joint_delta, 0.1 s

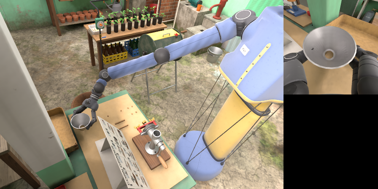R joints 58 11 -40 29 -45 1 110, 1170 -52 951, 54 64 -55, 78 -63 3, 73, tips 0 -53 177, 15 49 178, -15 37 178. Torso joints 918. Base. Camera 1043 679 1964, -24 -65 -72, -96 25 9

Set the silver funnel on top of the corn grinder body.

R485534482597498472465485t500504500i500496500m500497500 B500500500
